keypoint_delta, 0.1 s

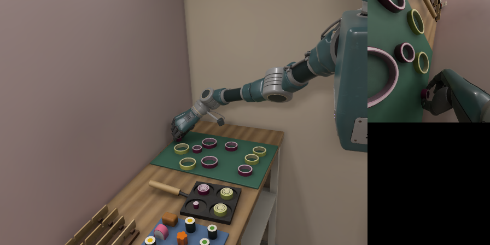R -78 634 1171, -41 82 40, -73 -3 -68, 13, tips 15 27 124, 15 67 126, 6 43 75, -10 40 66, -21 39 60. Base. Camera 660, -4 43 90, 100 9 0

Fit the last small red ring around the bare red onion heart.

R501500500496500497503500503t500501500i500499500m500500499r500500499l500500499 B500500500
